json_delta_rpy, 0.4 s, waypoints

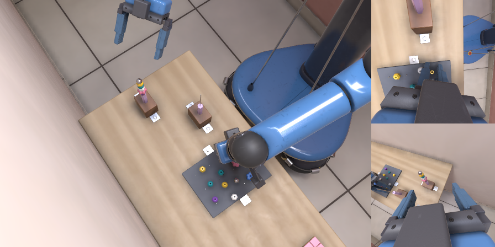R 587 -248 193, 62 30 -72, 43 -90 0, 94. L 553 52 24, -11 -27 -96, -93 38 0, 20. Base. Camera 795 181 1002, -19 -25 -95, -76 66 -2

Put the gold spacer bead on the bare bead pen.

{"right": {"position": {"x": 0.2, "y": 0.0, "z": -0.2}}, "left": {"position": {"x": -0.8, "y": 0.0, "z": -1.3}, "grip": 0.00}, "base": {"forward": -0.1, "left": -0.1, "turn_left": 0.0}}
